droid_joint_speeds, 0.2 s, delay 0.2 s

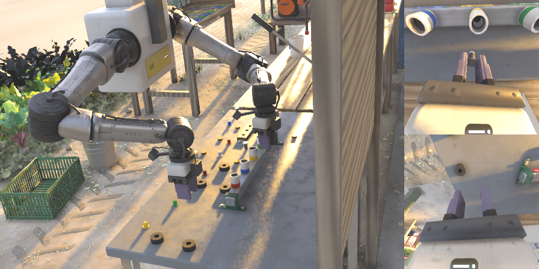R joints -5 84 -15 117 75 -75 32, 351 -477 163, 0 0 -100, 5 100 0, 33. L joints 59 3 -77 80 57 -94 58, 483 -83 126, 0 0 -100, 26 96 0, 20. Torso joints 423. Camera 855 -1532 837, -35 85 -40, 94 33 -12

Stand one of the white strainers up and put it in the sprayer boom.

[0.00, 0.00, 0.00, 0.00, 0.00, 0.00, 0.00, 0.65, -0.09, -0.30, -0.01, -0.04, -0.14, -0.11, 0.56, 0.83, 0.000]
